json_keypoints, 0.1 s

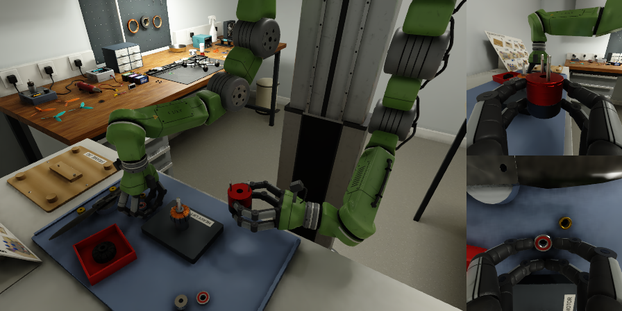R 469 -284 8, 0 0 -100, -100 -2 0, 25, tips 19 -22 130, 18 19 130, -18 7 131, -18 -7 131. L 369 -43 90, 29 -96 0, -96 -29 0, 50, tips 19 33 146, 18 -33 146, -18 -33 145, -18 33 146. Base. Camera 784 212 549, -69 -46 -56, -56 83 0
{"right": {"points": [469.2, -284.1, 127.6, 491.7, -283.3, 7.6, 446.7, -284.3, 7.6], "thumb": [18.7, -21.7, 130.5], "index": [18.4, 19.3, 130.5], "middle": [-18.4, 6.8, 130.9], "ring": [-18.4, -6.6, 130.9]}, "left": {"points": [333.8, 72.2, 90.0, 335.3, -52.7, 89.8, 402.2, -32.4, 89.8], "thumb": [18.9, 32.8, 146.0], "index": [18.4, -33.1, 145.5], "middle": [-18.4, -33.0, 145.5], "ring": [-18.4, 33.3, 145.7]}, "base": [0.0, 0.0, 0.000]}

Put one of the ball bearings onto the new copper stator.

{"right": {"points": [469.0, -284.1, 126.7, 482.0, -283.5, 6.7, 456.1, -284.1, 6.7], "thumb": [18.7, -14.7, 129.4], "index": [18.4, 12.3, 128.4], "middle": [-18.4, 2.0, 127.7], "ring": [-18.4, -1.7, 127.7]}, "left": {"points": [333.9, 72.2, 90.3, 342.4, -50.7, 90.1, 395.4, -34.5, 90.2], "thumb": [18.8, -8.3, 127.6], "index": [18.4, 22.2, 115.4], "middle": [-18.4, 21.2, 116.4], "ring": [-18.4, -22.4, 113.8]}}
